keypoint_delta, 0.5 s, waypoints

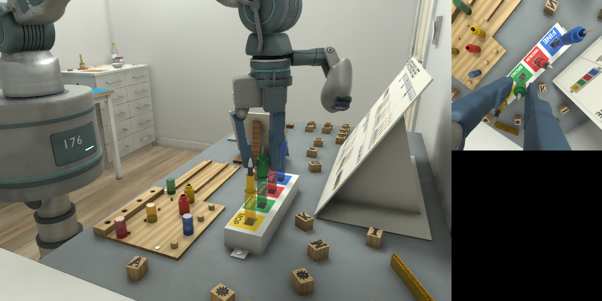R 71 216 532, 2 100 0, 100 -2 4, 27. Base. Camera 336, -1 34 94, 100 2 0

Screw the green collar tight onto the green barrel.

R494500511528500463472499544 B500500500
